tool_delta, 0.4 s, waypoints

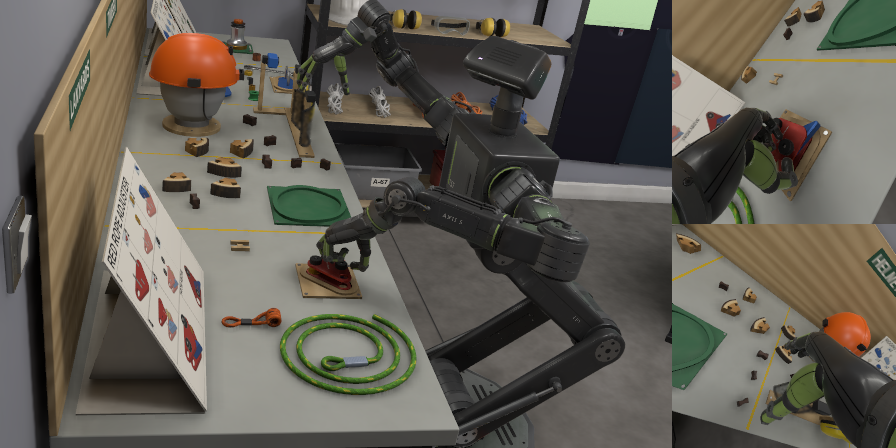R 40 579 1965, 0 100 -1, -100 0 -8, 96, tips 15 -12 123, 21 106 124, 4 106 125, -13 107 122, -28 104 102. L 107 773 1378, 0 100 0, 95 0 -32, 18, tips 17 -24 107, 17 -70 108, 6 -44 74, -10 -41 66, -21 -39 60. Base. Camera 1659, 5 44 90, 99 -12 0

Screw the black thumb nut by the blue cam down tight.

R499501500500500500500t500500500 L501502501499499417499t501499500i500500500m500500499r500501500l500500500 B500500500
